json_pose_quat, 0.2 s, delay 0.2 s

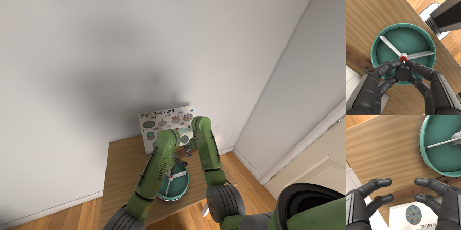R 500 -240 119, 0 0 -100, 17 99 0, 42, tips 19 -29 130, 18 29 131, -18 29 131, -18 -29 131. L 424 -64 137, 0 0 -100, -76 65 0, 10, tips 19 13 145, 18 -13 145, -18 -14 145, -18 14 145. Base. Camera 118 -19 754, 77 -16 -61, -20 -98 0
{"right": {"position": [0.500, -0.240, 0.119], "rotation": [0.000, 0.084, 0.996, 0.001], "gripper": 0.042, "thumb": [0.019, -0.029, 0.130], "index": [0.018, 0.029, 0.131], "middle": [-0.018, 0.029, 0.131], "ring": [-0.018, -0.029, 0.131]}, "left": {"position": [0.424, -0.064, 0.137], "rotation": [0.001, -0.421, 0.907, 0.001], "gripper": 0.010, "thumb": [0.019, 0.013, 0.145], "index": [0.018, -0.013, 0.145], "middle": [-0.018, -0.014, 0.145], "ring": [-0.018, 0.014, 0.145]}, "base": [0.000, 0.000, 0.000]}

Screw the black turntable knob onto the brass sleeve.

{"right": {"position": [0.499, -0.241, 0.119], "rotation": [0.000, 0.084, 0.996, 0.000], "ring": [-0.018, -0.028, 0.131]}, "left": {"position": [0.421, -0.068, 0.118], "rotation": [0.000, -0.533, 0.846, 0.002], "gripper": 0.000, "thumb": [0.018, 0.005, 0.142], "index": [0.019, 0.000, 0.140], "middle": [-0.017, -0.002, 0.140], "ring": [-0.017, 0.001, 0.140]}}
